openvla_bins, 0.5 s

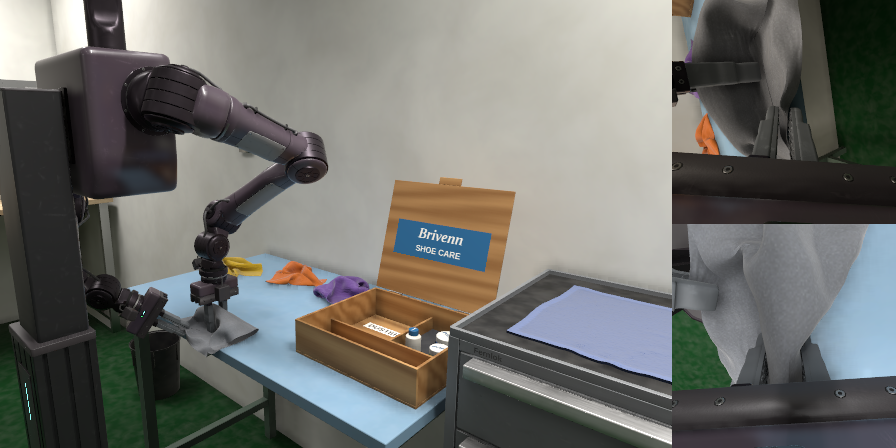R -303 257 1216, 1 98 21, 69 -15 71, 26. L -388 264 1207, 77 50 41, -53 85 -4, 10. Base. Camera 523, 0 -98 -21

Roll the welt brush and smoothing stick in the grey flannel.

128 128 128 128 128 128 37 125 132 128 128 128 128 0 128 128 128
